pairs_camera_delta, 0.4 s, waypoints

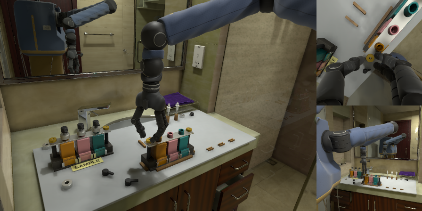R -36 111 783, -6 93 37, 93 19 -32, 24, tips 0 -24 177, 15 23 178, -15 23 178. Base. Camera 1348, 6 -93 -37

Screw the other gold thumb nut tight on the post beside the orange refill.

position x=-1 y=+0 z=-2 rotation rx=+2.3 ry=-38.5 rz=-15.2 grip=-1 thumb thumb_x=+0 thumb_y=+0 thumb_z=+0 index index_x=+0 index_y=+0 index_z=+0 middle middle_x=+0 middle_y=+0 middle_z=+0 | base forward=+0 left=+0 turn_left=+0.0
